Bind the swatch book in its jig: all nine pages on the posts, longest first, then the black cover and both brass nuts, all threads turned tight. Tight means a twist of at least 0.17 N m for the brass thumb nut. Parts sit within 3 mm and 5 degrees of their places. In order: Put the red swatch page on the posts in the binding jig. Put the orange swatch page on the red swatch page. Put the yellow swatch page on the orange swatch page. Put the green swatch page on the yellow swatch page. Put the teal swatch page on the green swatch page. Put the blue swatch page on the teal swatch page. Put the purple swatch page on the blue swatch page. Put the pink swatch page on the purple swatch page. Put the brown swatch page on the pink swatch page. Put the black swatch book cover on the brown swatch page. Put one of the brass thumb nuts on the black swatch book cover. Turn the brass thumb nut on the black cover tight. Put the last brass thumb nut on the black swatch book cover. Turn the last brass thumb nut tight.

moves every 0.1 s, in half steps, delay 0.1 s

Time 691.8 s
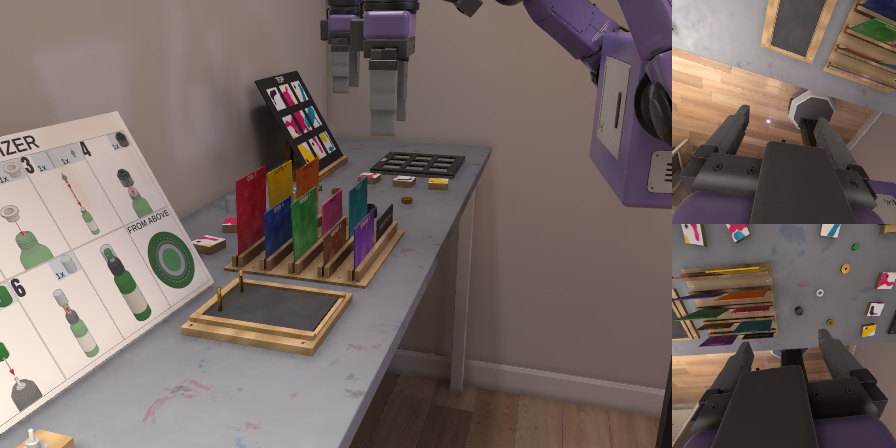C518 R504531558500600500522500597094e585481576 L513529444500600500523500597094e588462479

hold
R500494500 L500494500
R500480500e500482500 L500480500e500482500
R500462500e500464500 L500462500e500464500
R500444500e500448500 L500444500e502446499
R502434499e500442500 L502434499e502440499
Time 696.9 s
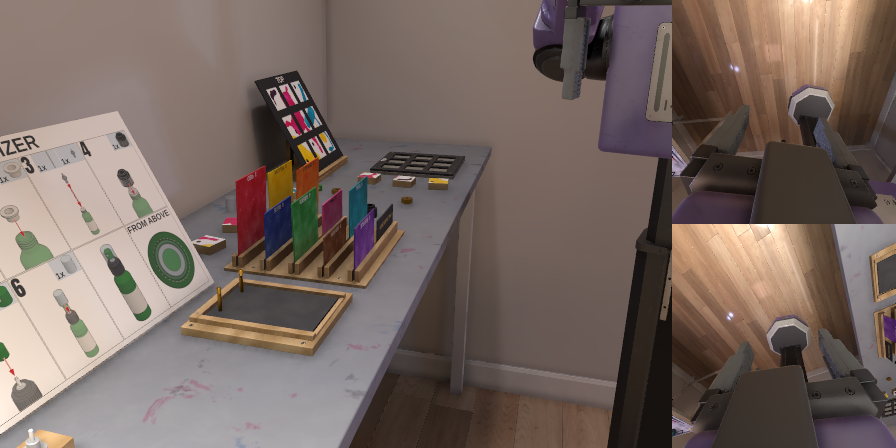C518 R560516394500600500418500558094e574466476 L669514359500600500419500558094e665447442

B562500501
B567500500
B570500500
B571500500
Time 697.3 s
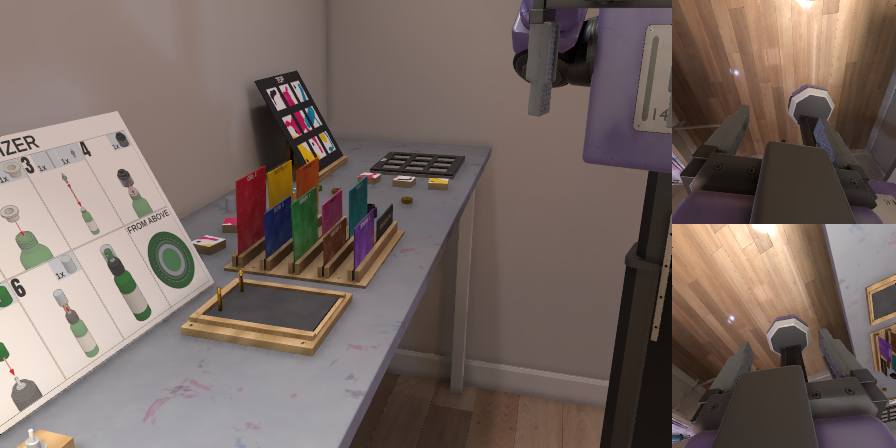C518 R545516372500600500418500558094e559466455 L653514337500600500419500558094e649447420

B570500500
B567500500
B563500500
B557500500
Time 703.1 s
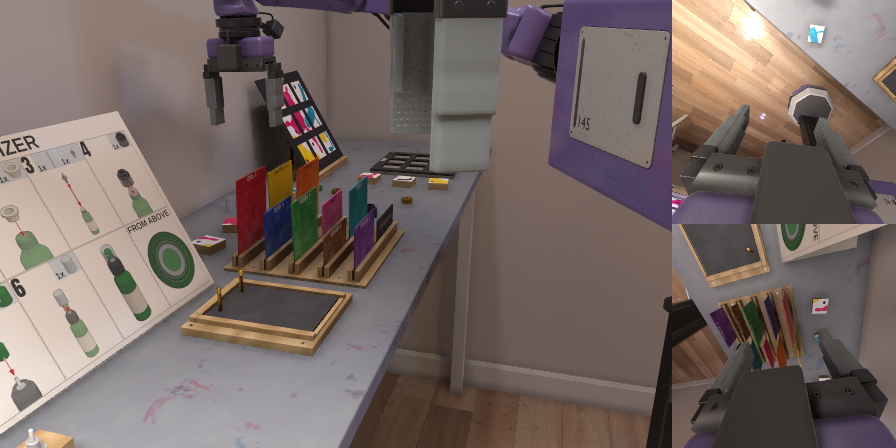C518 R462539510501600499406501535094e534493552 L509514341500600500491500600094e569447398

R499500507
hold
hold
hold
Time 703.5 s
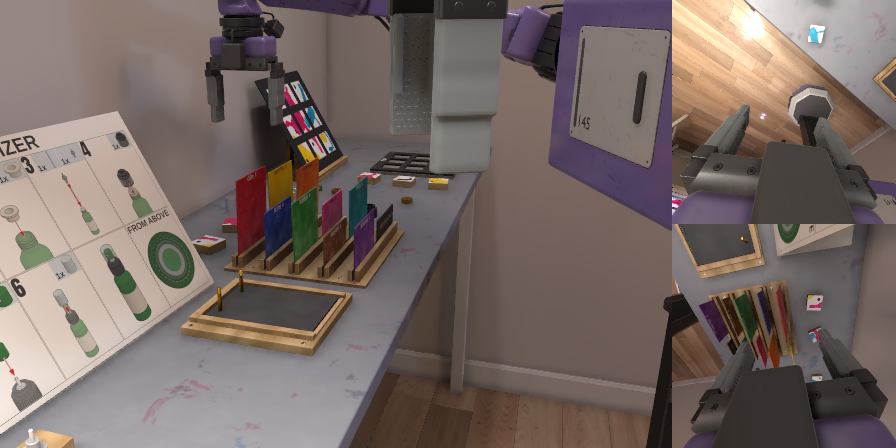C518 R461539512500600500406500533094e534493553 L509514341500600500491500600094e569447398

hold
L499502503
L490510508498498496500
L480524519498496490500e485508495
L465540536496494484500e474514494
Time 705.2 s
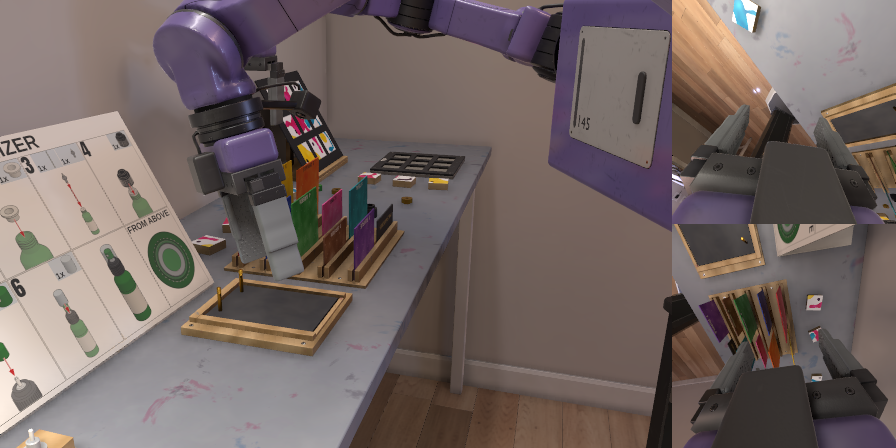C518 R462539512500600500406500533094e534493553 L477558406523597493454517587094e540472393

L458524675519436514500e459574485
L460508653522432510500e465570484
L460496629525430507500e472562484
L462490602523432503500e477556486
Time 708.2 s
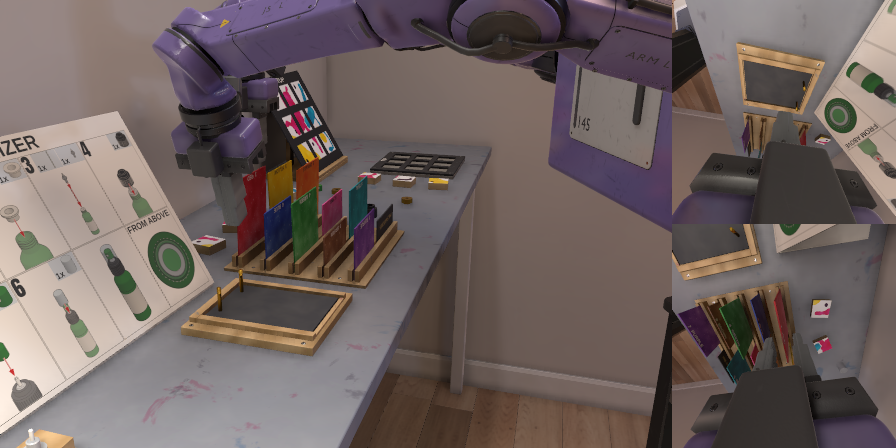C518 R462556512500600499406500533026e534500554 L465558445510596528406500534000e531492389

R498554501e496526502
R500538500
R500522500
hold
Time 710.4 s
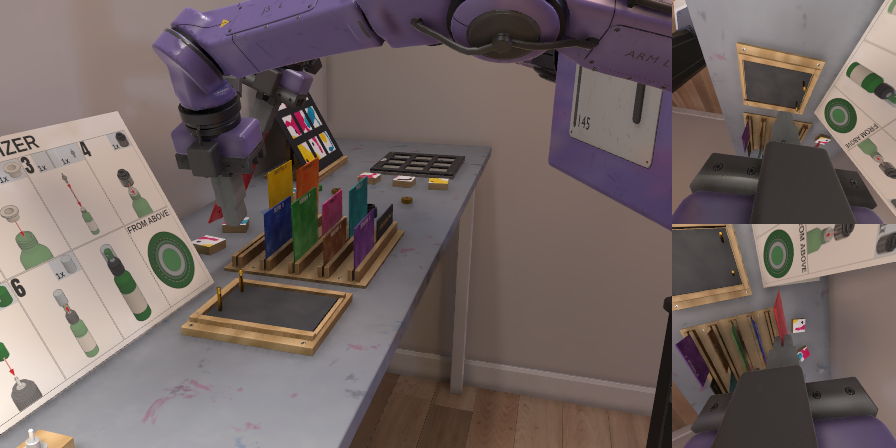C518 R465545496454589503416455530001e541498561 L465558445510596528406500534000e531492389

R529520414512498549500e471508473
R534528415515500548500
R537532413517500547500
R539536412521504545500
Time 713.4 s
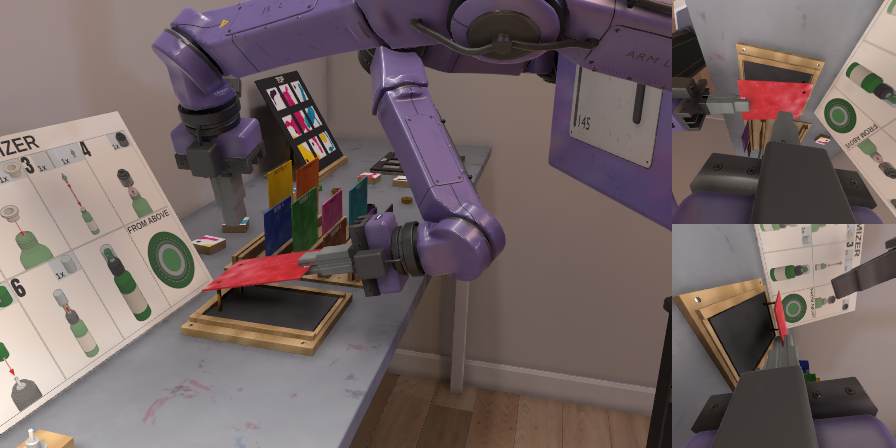C518 R485577451409525532477403508001e519507493 L465558445510596528406500534000e531492389

R500514500
R500514500
R500516500e499516503
R500516500
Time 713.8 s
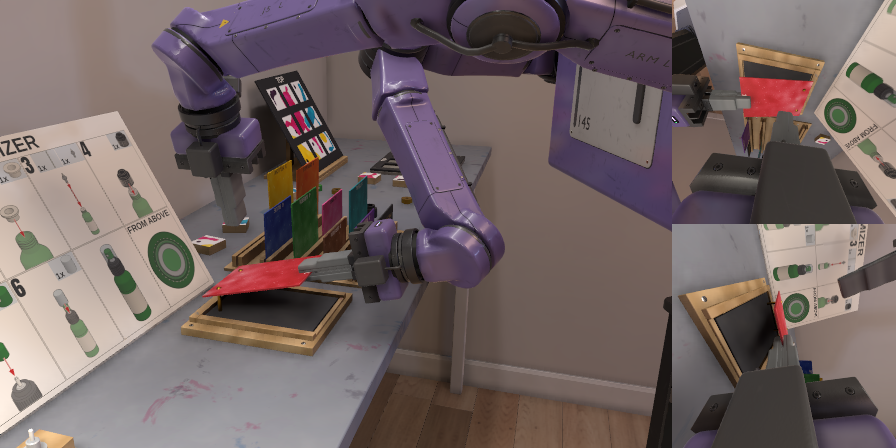C518 R485579450409525532477403508001e519509493 L465558445510596528406500534000e531492389

R500516500
R500514500
R500514500
R502514499
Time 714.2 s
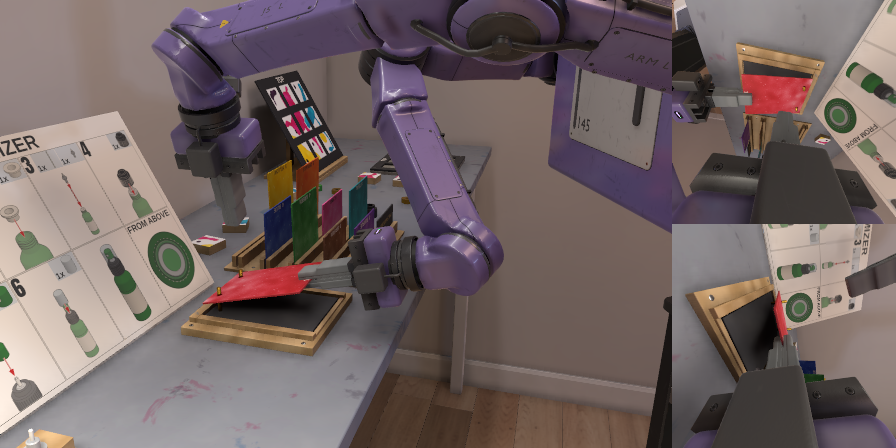C518 R485581451409525532477403508001e519511492 L465558445510596528406500534000e531492389

R502514499
R502514499
R500510500
hold
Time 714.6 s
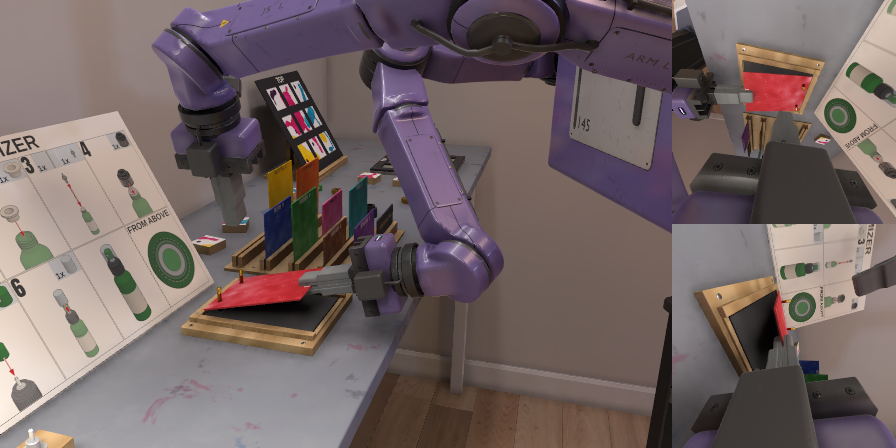C518 R485584450409525532477403508001e519512492 L465558445510596528406500534000e531492389

hold
hold
R500500500500500500510
hold
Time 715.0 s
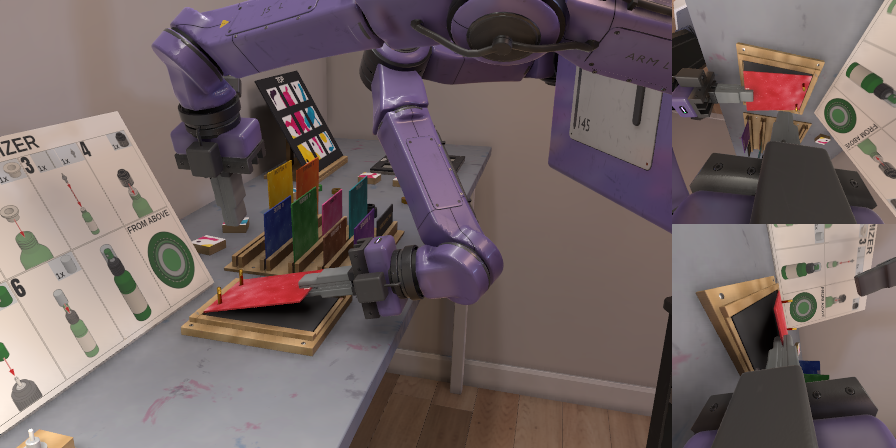C518 R485584450409525532477403508011e519512492 L465558445510596528406500534000e531492389

hold
hold
R523494493
R541486489499500498503
R544466512496500491500e502446499
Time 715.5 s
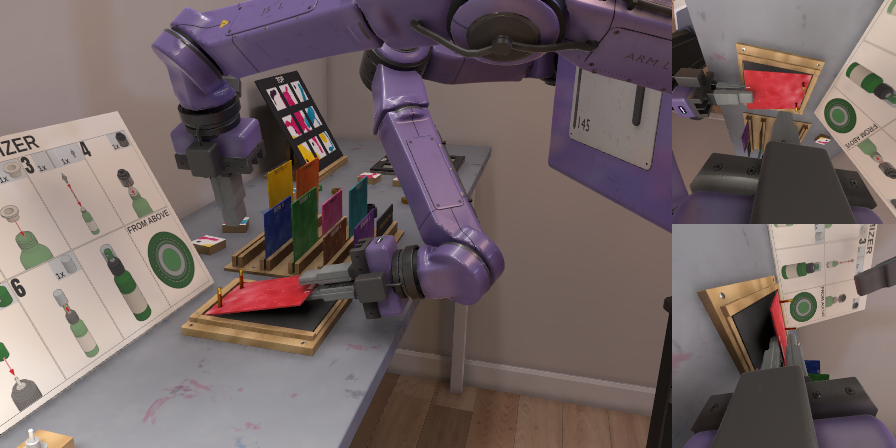C518 R487583450409525532476403508014e519512490 L464558445510596528406500534000e531492389

R532448545492500482505
R511438584490502470500
R498440609486502460504e493424676
R489446619483502455500e509440710
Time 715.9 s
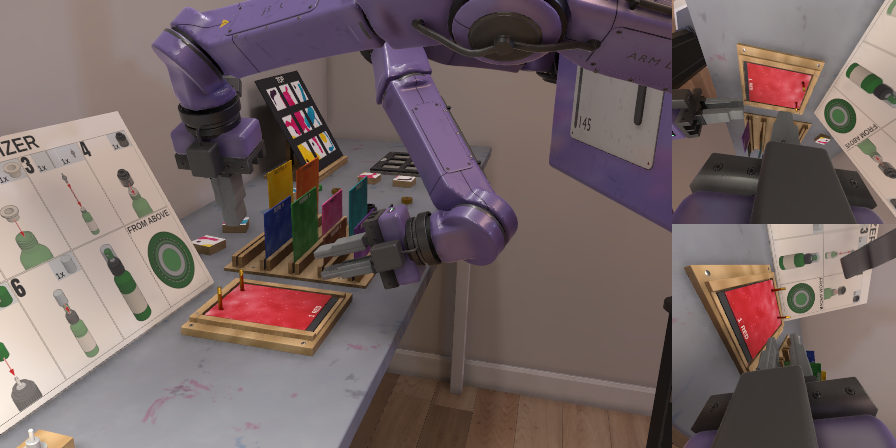C518 R491575459413538531464408512023e518500503 L465558444510595528406500534000e531492389

R488450618482500451503e534456718
R490454610483500453500e557468715
R490458606483500453500
R491462603483500453500
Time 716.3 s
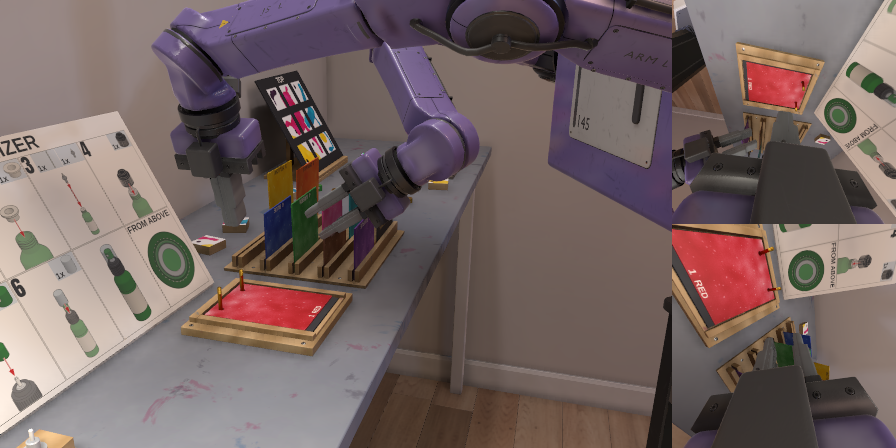C518 R489568478427563526441422521026e525494537 L465558445510596528406500534000e531492389

R491464603483500453500
R491466603482500451500e607512638
R491466603482500451500e605522617
R491468603482500451500e598528596
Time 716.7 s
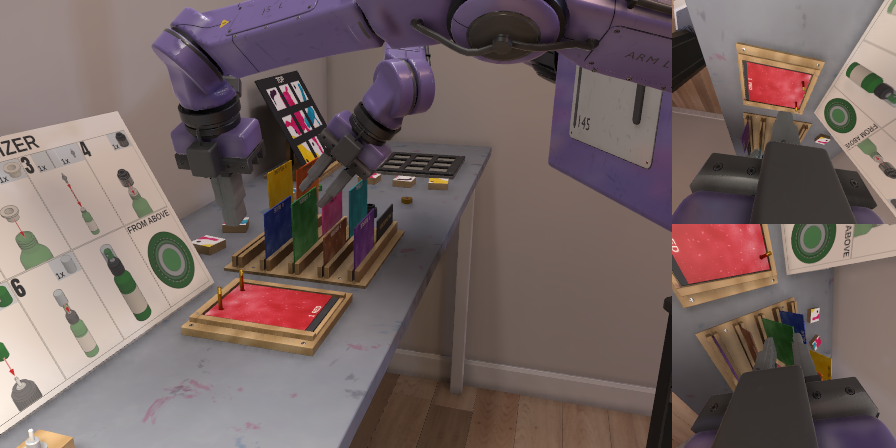C518 R488562494446582519423443528026e541494560 L465558445510596528406500534000e531492389

R492468605483500453500e586528572
R492470607483500453500
R492470612483498453500
R491472619483498453500
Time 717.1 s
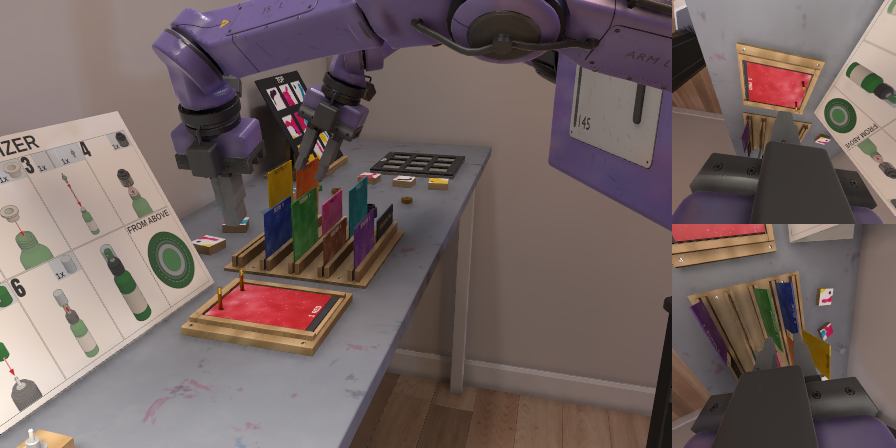C518 R486557511469594511411467532026e554499571 L465558445510596528406500534000e531492389

R491474625485498452500
R493480620487500458500
R495488608489500463500
R495496587492500475500
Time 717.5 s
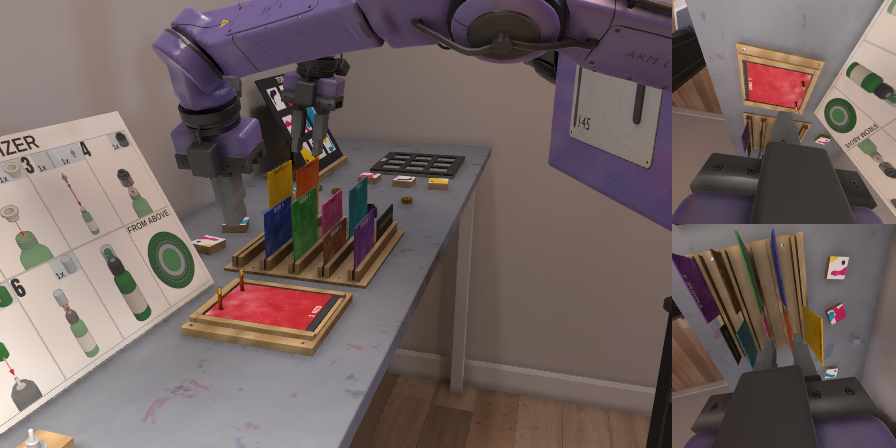C518 R485554530492600502406492533026e560500574 L465558445510596528406500534000e531492389

R496504569496500484500
R497516545499500492500
R499522524
R499520509
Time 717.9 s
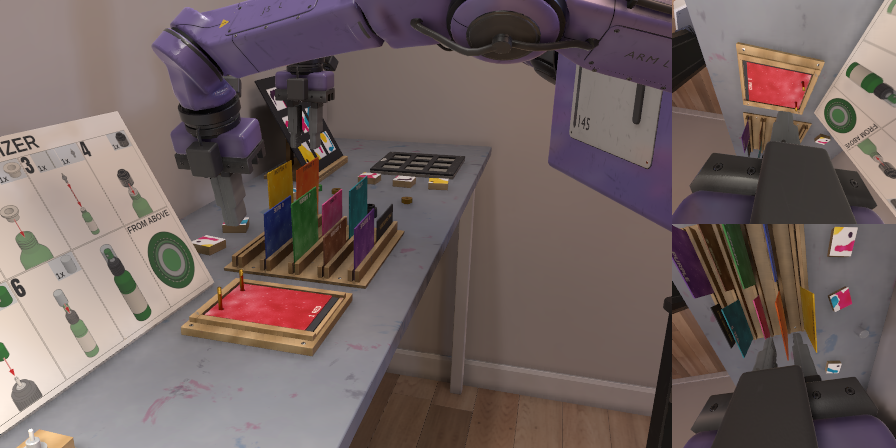C518 R484556539500600500406500533026e560501575 L465558445510596528406500534000e531492389

hold
hold
hold
hold
R500518500
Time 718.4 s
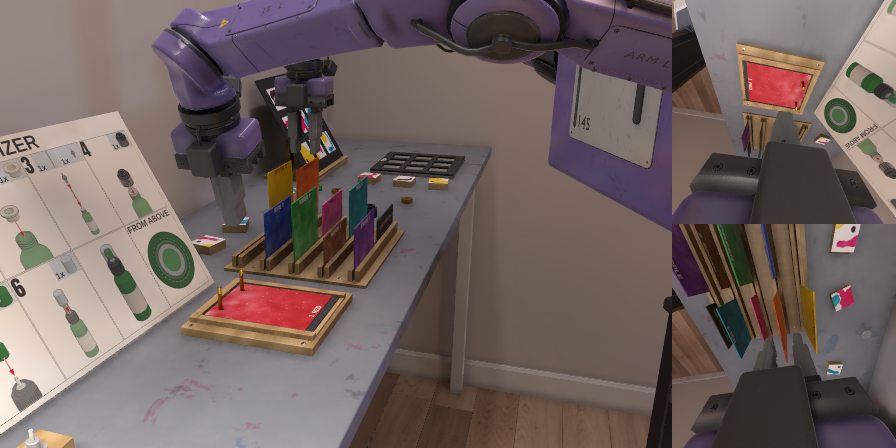C518 R484557539500600500406500533026e560501575 L465558445510596528406500534000e531492389

R499536498
R499552498
R499554498
R500540500
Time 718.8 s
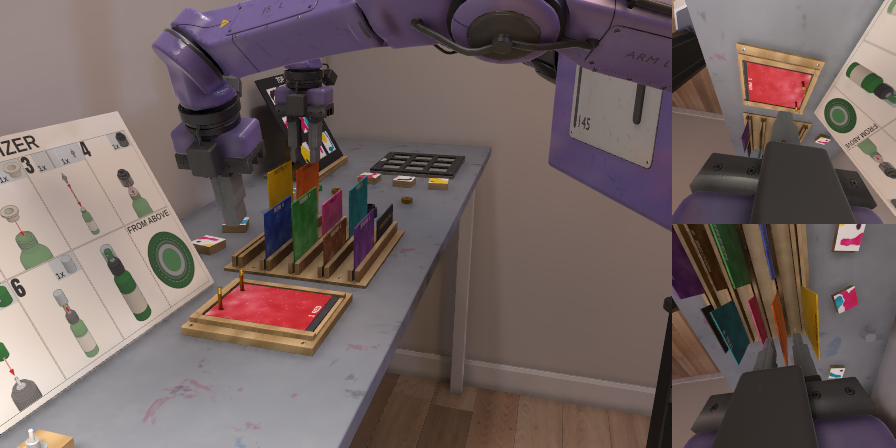C518 R484564539500600500406500533026e560502575 L465558445510596528406500534000e531492389

hold
hold
R502502499500500500474
hold
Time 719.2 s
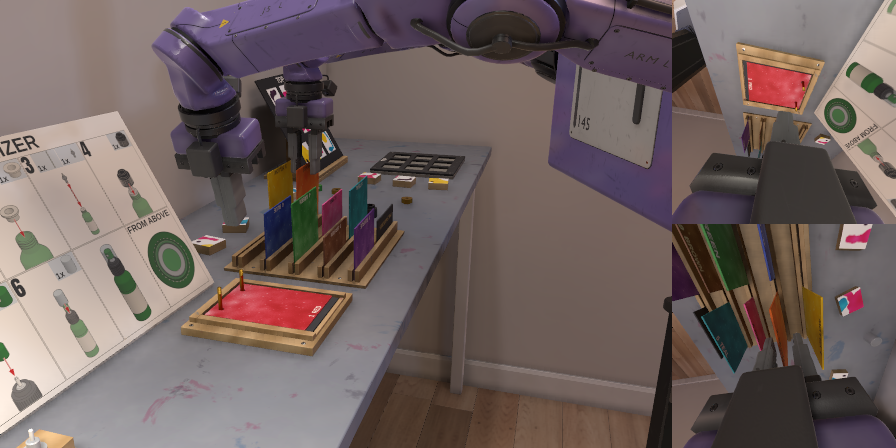C518 R484566539500600500406500533024e560503575 L465558445510596528406500534000e531492389

hold
hold
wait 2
R498476501
R499448498500500504500e508498503
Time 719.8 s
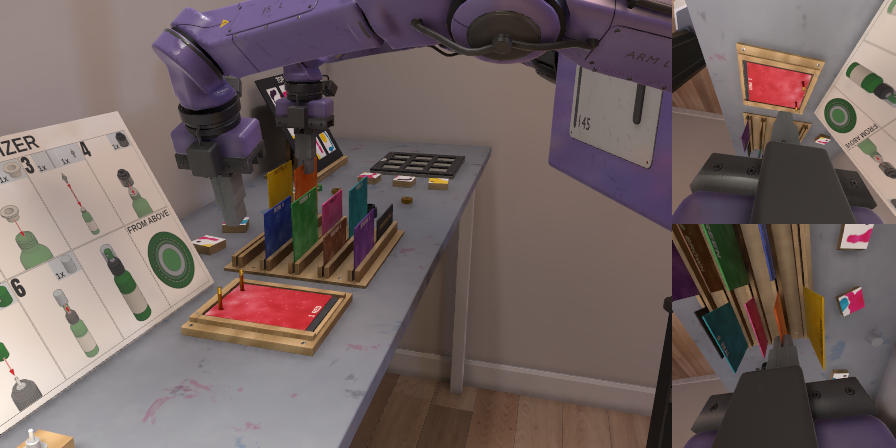C518 R484566539500600500406500533001e560503575 L465558445510596528406500534000e531492389

R500410496504500514500e518496508
R502384488507500523500e526496511
R501368476512500534500
R498366460515500541500
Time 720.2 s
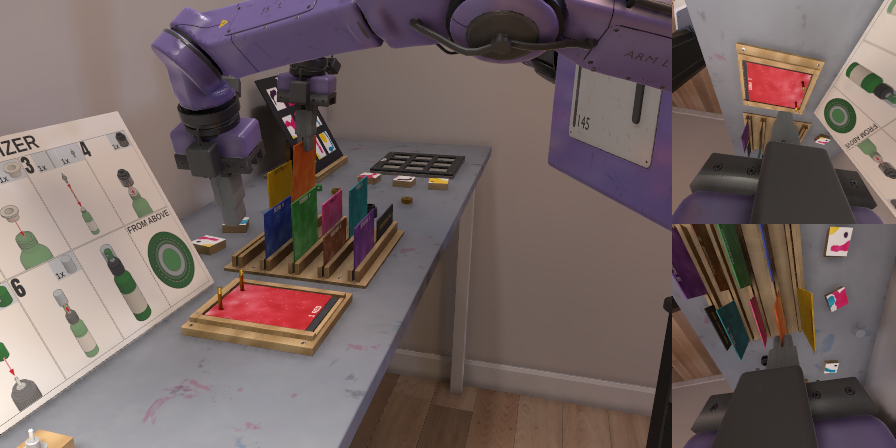C518 R484550538490599503406490533001e563502576 L465558445510596528406500534000e531492389

R495384435517500545500
R490406413517502547500
R486440393517500547500
R486468382517500547500
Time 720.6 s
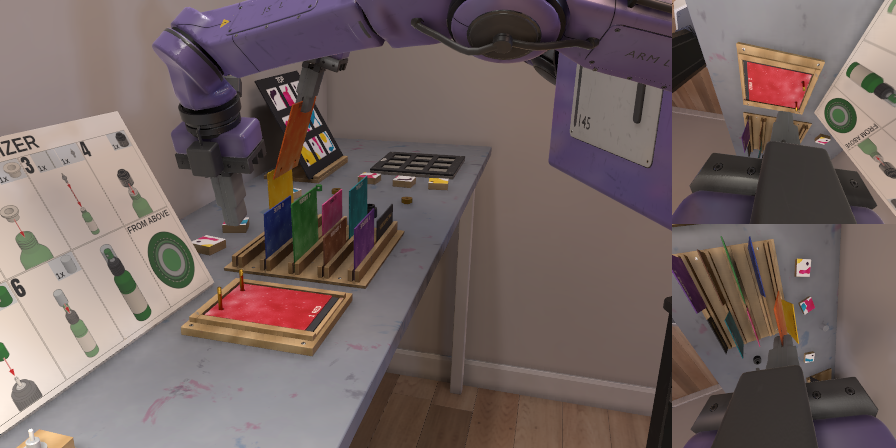C518 R483534526466593513412464532001e562498575 L465558445510596528406500534000e531492389

R489498375515500548500
R492520371516500550500
R496540372516500550500e419466441
R501554372515498548500
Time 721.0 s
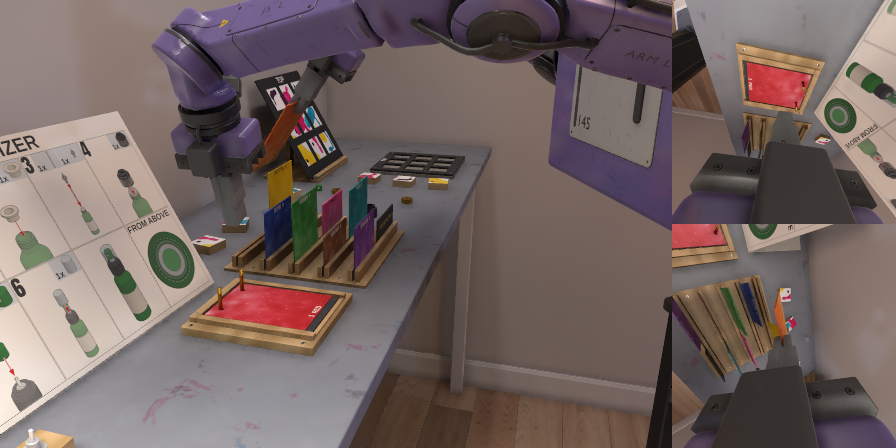C518 R481535506443579522425439527001e553491568 L465558445510596528406500534000e531492389

R504564373515498546500
R507570376515498546500
R510576379514498544500e386480350
R511580381514498544500e390496329
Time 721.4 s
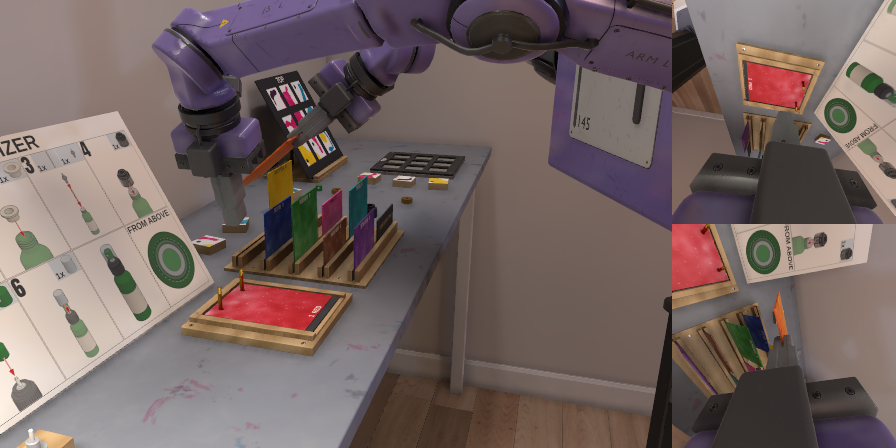C518 R482545487425560528443420520001e535485550 L465558445510596528406500534000e531492389

R511582381512498540500e402516316
R510584383512500538500e420532302
R509582386513500536500e440546304
R506580389512498534500e461558317
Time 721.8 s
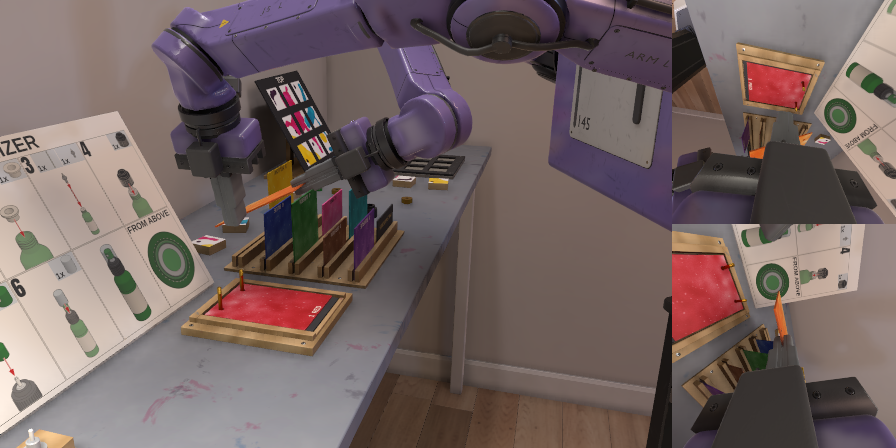C518 R483559469414541532462409514001e521489520 L465558445510596528406500534000e531492389

R504570401510498528500
R502560417507498521500
R501548439504500514500
R498538458502500510500
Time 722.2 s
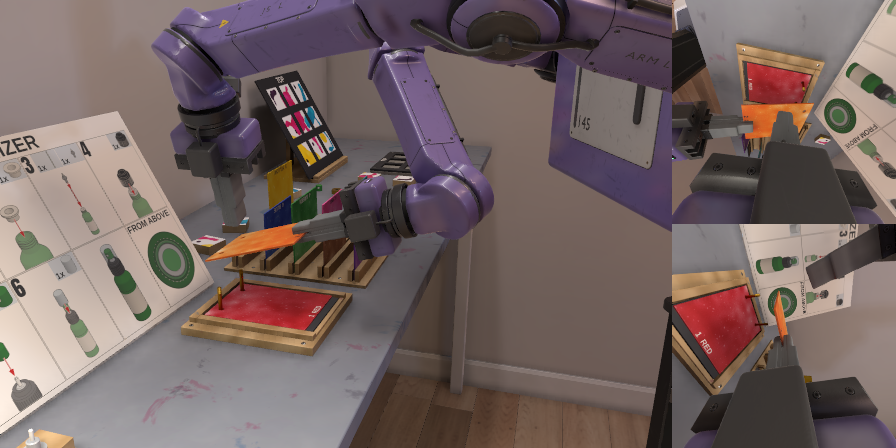C518 R483569455410527533474404509001e519498498 L465558445510596528406500534000e531492389

R498530475
R498524486e499526487
R500518494e497520499
R499516498e497516503
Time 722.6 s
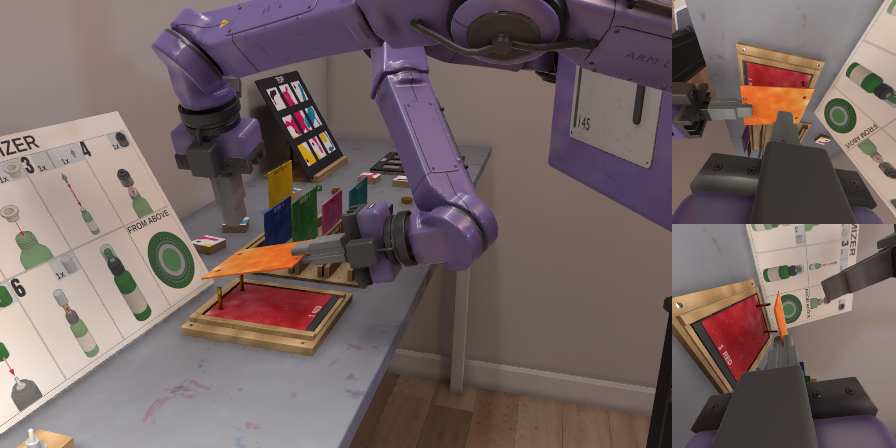C518 R483573451409525533477403509001e519503493 L465558445510596528406500534000e531492389

R500514500e499508498
R500512500
hold
hold
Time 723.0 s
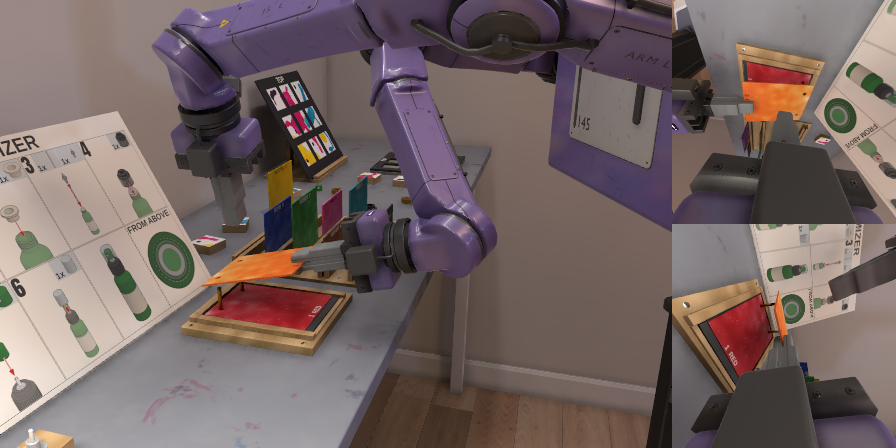C518 R483575451409525533477403509001e519504492 L465558445510596528406500534000e531492389

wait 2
R500502500
R500506500
R500510500
R503512501
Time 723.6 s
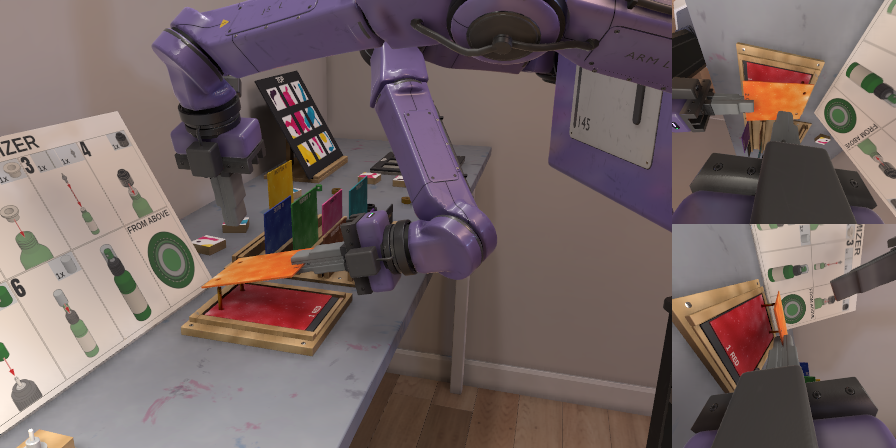C518 R483576451409525533477403509001e519504492 L465558445510596528406500534000e531492389

R503514501
R500514500
R500514500
R500514500
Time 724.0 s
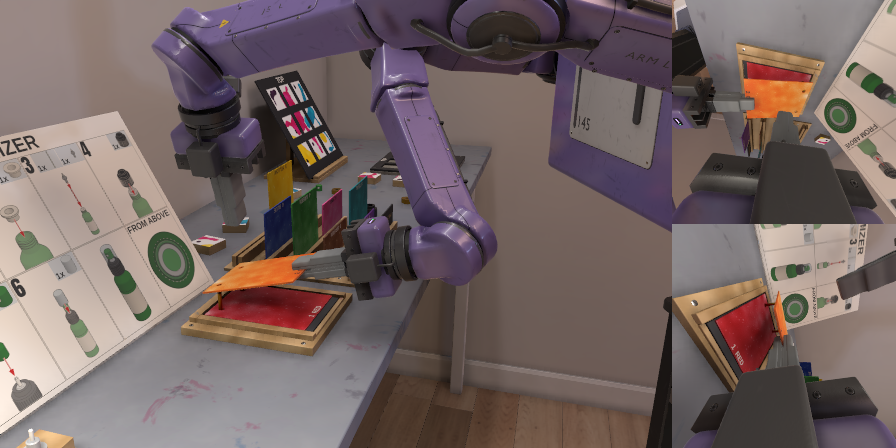C518 R483578451409525533477403509001e519506491 L465558445510596528406500534000e531492389

R500512500
R500512500
R500512500
R500514500e498514505
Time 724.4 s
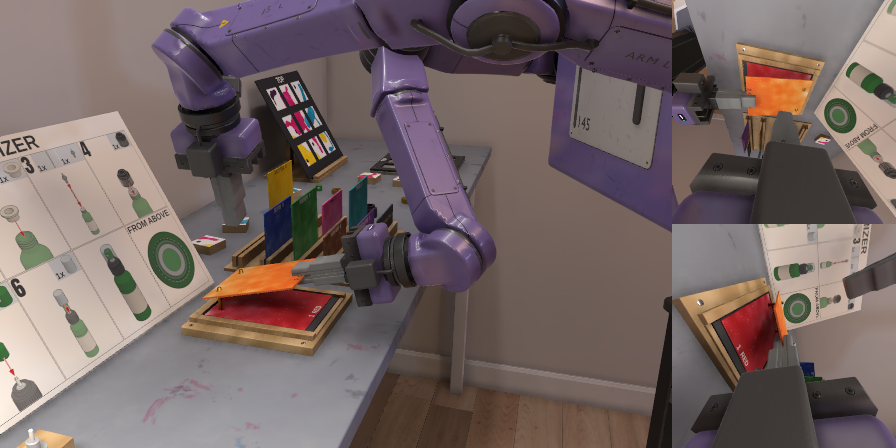C518 R483580451409525533477403509001e519507491 L465558445510596528406500534000e531492389

R500514500
R500514500
R500512500
R502512499
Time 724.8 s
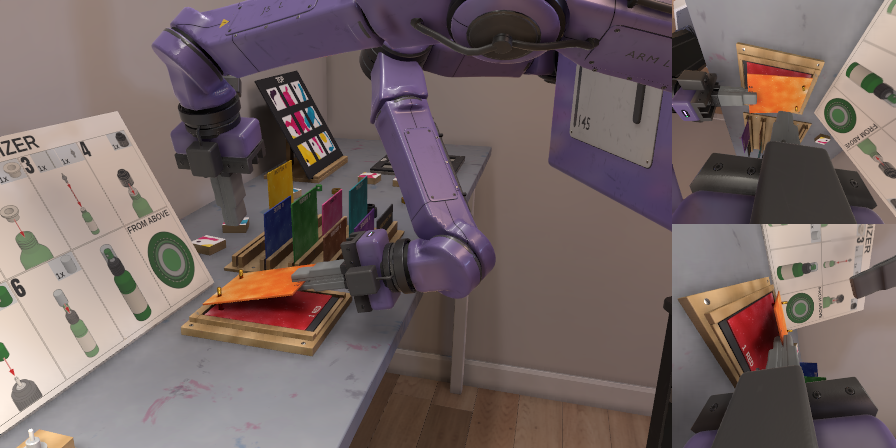C518 R483582451409525533477403509001e519509491 L465558445510596528406500534000e531492389

R502510499
hold
hold
hold
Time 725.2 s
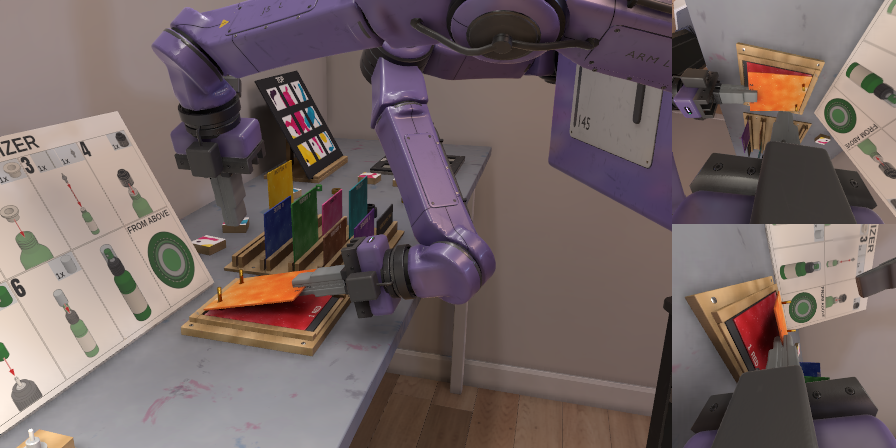C518 R483584451409525533477403509001e519510490 L465558445510596528406500534000e531492389

hold
R500500500500500500510
hold
hold
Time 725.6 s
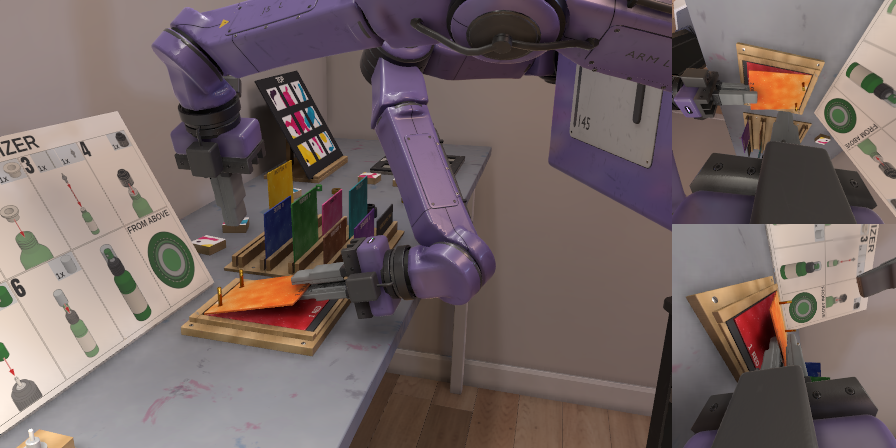C518 R483584451409525533477403509011e519510490 L465558445510596528406500534000e531492389

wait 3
R521494493
R539484490499500498503
R541464511496498491500e497462519
R527446545494500481505e488442574
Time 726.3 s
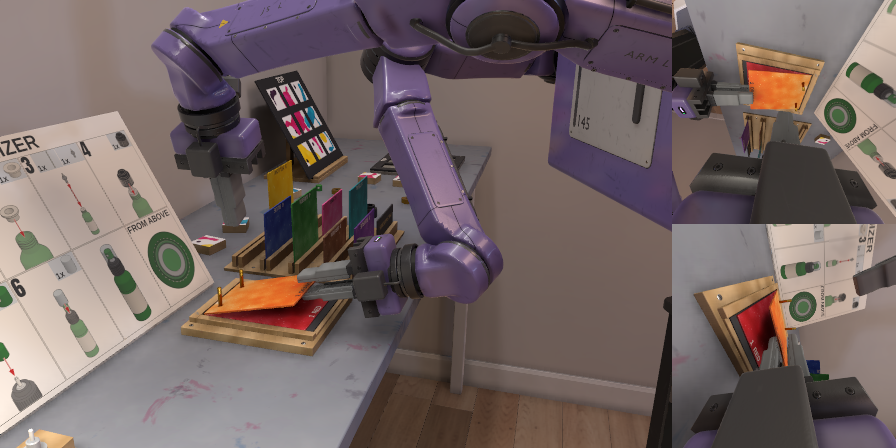C518 R487582450409526532476403509014e520508489 L464558445510596528406500534000e531492389

R504438583490500470500e485430636
R487438609486500460504e496430684
R476442620483500455500e516438710
R474446621483500453503e540448715
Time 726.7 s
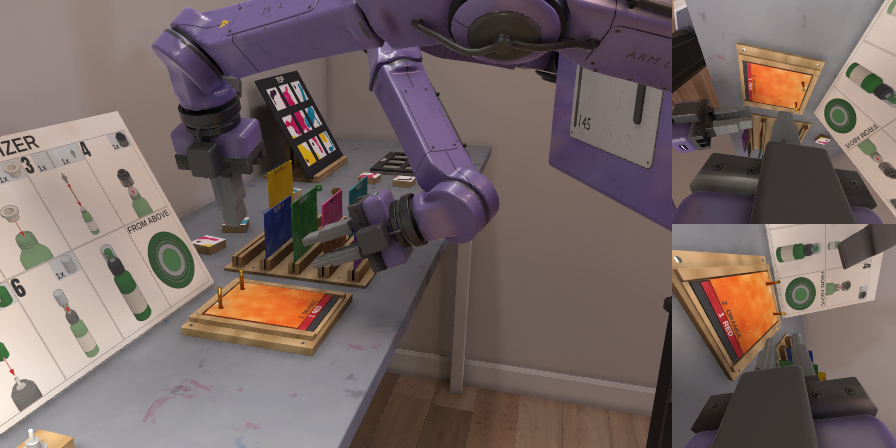C518 R487573465416545530458411515023e518497514 L464558445510596528406500534000e531492389

R478450615483500453500e562464706
R479454611483500453500e580478692
R480458608483500453500e592490670
R480460608483500453500e600502651
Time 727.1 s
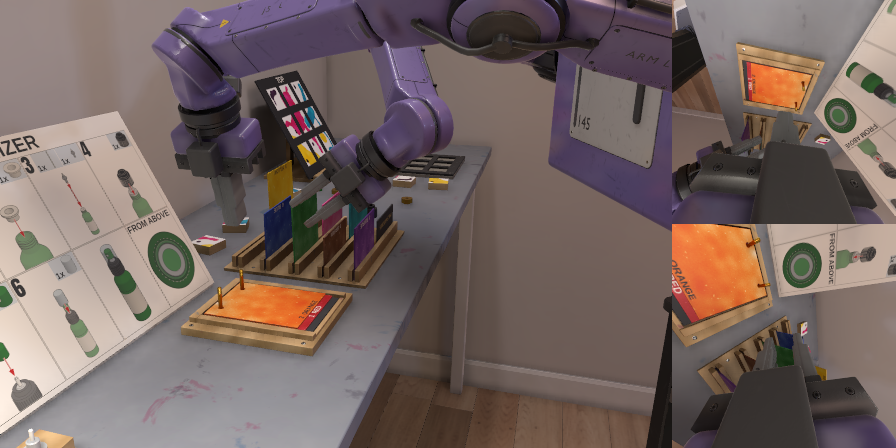C518 R483565483431568525436427523026e529493545 L465558445510596528406500534000e531492389

R480462608483498453500
R480464608482498451500
R480466608482498451500
R481468610482500451500
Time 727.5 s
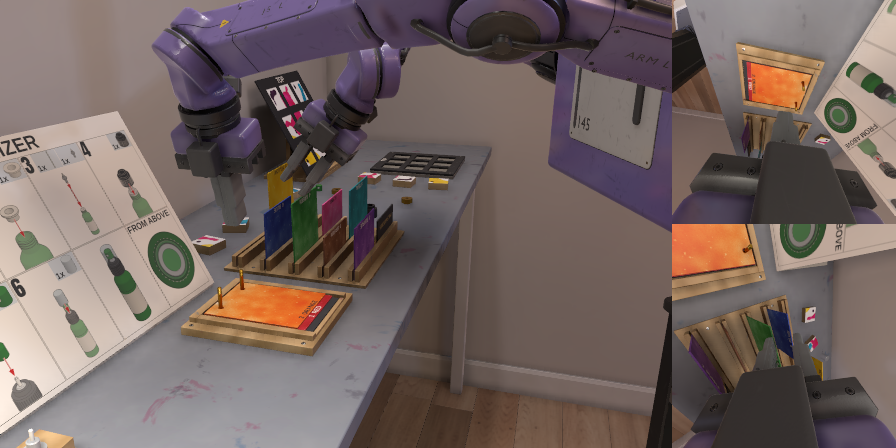C518 R480560500451586517419448529026e544494563 L465558445510596528406500534000e531492389

R480472614482500451500
R478474620483500453500e542518533
R479478626483498453500e529518523
R478484630485498454500e514514512
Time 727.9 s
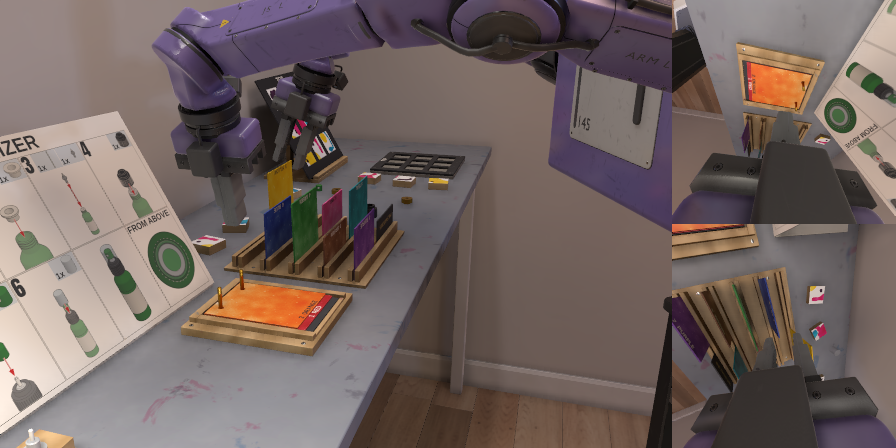C518 R476555519475597508409474533026e553497570 L465558445510596528406500534000e531492389

R480494625485498459500
R480502614487500464500
R485512593491500473500
R489518572495500483500
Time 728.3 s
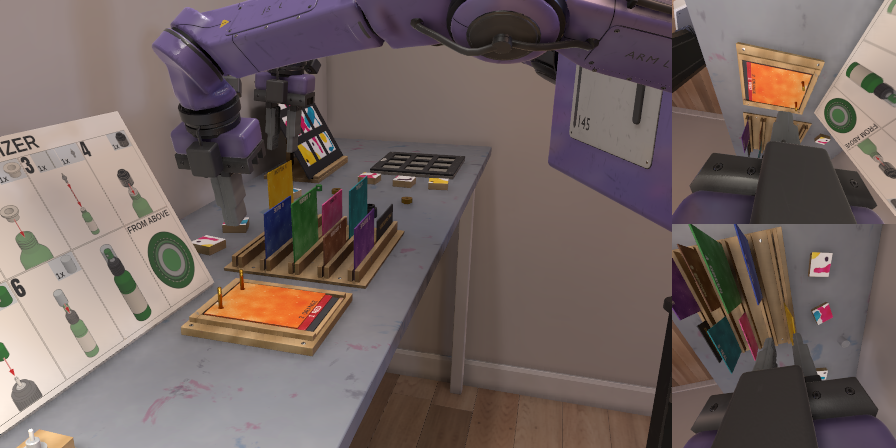C518 R473555538496600500406496533026e553498570 L465558445510596528406500534000e531492389

R494524544
R497528523
R499522509
hold
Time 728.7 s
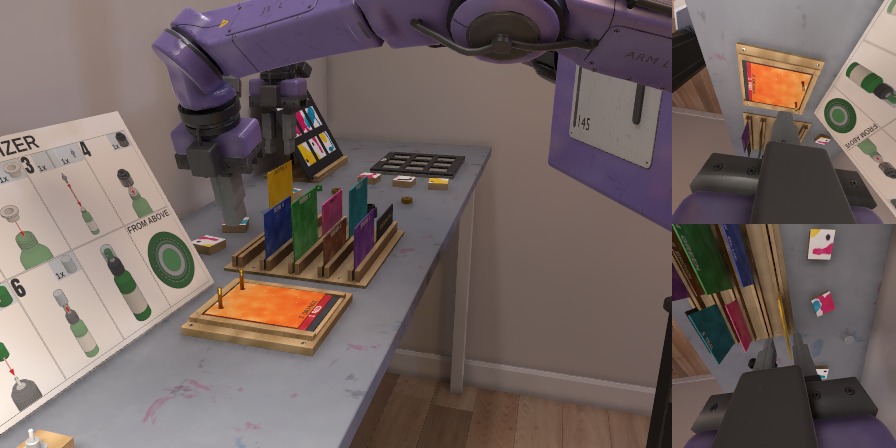C518 R472559543500600499406500533026e552499570 L465558445510596528406500534000e531492389

R500504500
hold
hold
R500518500
R500536500
